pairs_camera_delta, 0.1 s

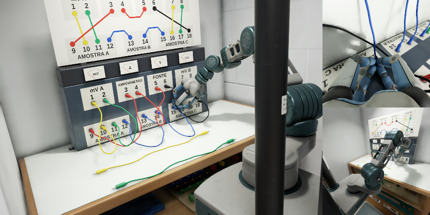R 77 -15 1267, -61 67 42, -70 -70 11, 11, tips 0 -16 157, 15 0 156, 0 14 156, -14 0 156. Base. Camera 441, -10 -95 -28

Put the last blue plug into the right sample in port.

position x=+0 y=+0 z=+0 rotation rx=+0.0 ry=+0.0 rz=-0.1 grip=+10 thumb thumb_x=+0 thumb_y=-5 thumb_z=+1 index index_x=+7 index_y=+0 index_z=+1 middle middle_x=+0 middle_y=+5 middle_z=+1 ring ring_x=-5 ring_y=+0 ring_z=+2 | base forward=+0 left=+0 turn_left=+0.0
